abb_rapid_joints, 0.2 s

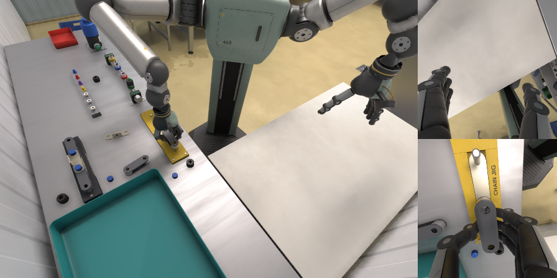R joints 114 47 -126 115 -65 12 28, 465 -247 65, -6 6 -100, -60 80 8, 13, tips 0 -16 143, 23 17 146, 0 15 145, -23 16 145. L joints -22 139 33 107 -75 43 -133, 477 336 315, 0 0 -100, 0 -100 0, 126, tips 0 76 145, 23 -74 147, 0 -74 147, -23 -74 147. Torso joints 680. Base. Camera 984 -79 765, -60 -1 -80, -9 99 6
T_ROB_R: MoveAbsJ [113.9,46.8,-126.2,114.6,-65.1,11.6,27.7], vmax, fine, tool0;
T_ROB_R: g_MoveTo 13.4;
T_ROB_R: Set_thumb [0.0,-16.4,143.2];
T_ROB_R: Set_index [23.0,16.7,145.8];
T_ROB_R: Set_middle [0.0,14.7,145.2];
T_ROB_R: Set_ring [-23.0,15.9,145.5];
T_ROB_L: MoveAbsJ [-21.9,139.4,32.9,107.1,-74.7,42.6,-132.8], vmax, fine, tool0;
T_ROB_L: g_MoveTo 126.1;
T_ROB_L: Set_thumb [0.0,75.7,144.9];
T_ROB_L: Set_index [23.0,-74.1,146.5];
T_ROB_L: Set_middle [0.0,-74.1,146.5];
T_ROB_L: Set_ring [-23.0,-74.1,146.5];
Set_torso [679.8];
Set_base [0.0,0.0,0.0];

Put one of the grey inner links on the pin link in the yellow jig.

T_ROB_R: MoveAbsJ [112.6,46.7,-126.4,114.2,-64.3,10.5,27.5], vmax, fine, tool0;
T_ROB_R: g_MoveTo 0.0;
T_ROB_R: Set_thumb [0.0,-6.3,140.1];
T_ROB_R: Set_index [23.0,7.6,142.7];
T_ROB_R: Set_middle [0.0,8.4,142.7];
T_ROB_R: Set_ring [-23.0,7.6,142.5];
Set_base [-0.1,-0.1,0.0];
